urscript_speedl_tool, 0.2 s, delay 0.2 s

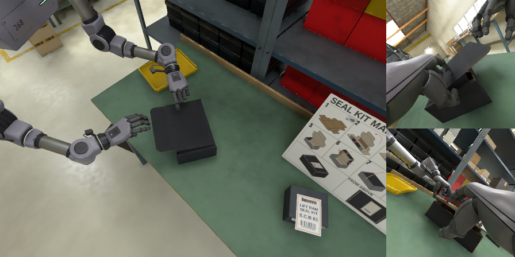R -262 732 466, 53 73 42, 62 -68 40, 73, tips 15 3 124, 24 91 126, 5 91 125, -15 91 122, -37 89 109. L -109 750 583, 13 90 -42, -26 45 86, 22, tips 18 -26 114, 24 -81 121, 5 -44 71, -11 -40 63, -27 -38 57. Base. Camera 841, -5 85 52, 100 6 0

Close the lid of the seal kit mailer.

speedl(in_tool([-0.060, 0.058, -0.008, 0.63, -0.02, -0.13]), a=5) # right
rq_move(0) # right
set_thumb([0.000, -0.012, -0.005]) # right
set_index([0.004, 0.014, -0.005]) # right
set_middle([0.000, 0.012, 0.000]) # right
set_ring([-0.002, 0.008, 0.000]) # right
set_little([-0.003, 0.007, -0.005]) # right
speedl(in_tool([-0.004, 0.001, 0.000, 0.00, 0.00, 0.00]), a=5) # left
rq_move(217) # left
set_thumb([0.004, -0.013, -0.016]) # left
set_index([0.000, 0.009, -0.014]) # left
set_middle([0.000, 0.000, -0.005]) # left
set_ring([0.000, -0.001, -0.006]) # left
set_little([0.000, -0.001, -0.006]) # left
set_base([0.000, 0.000, 0.00])
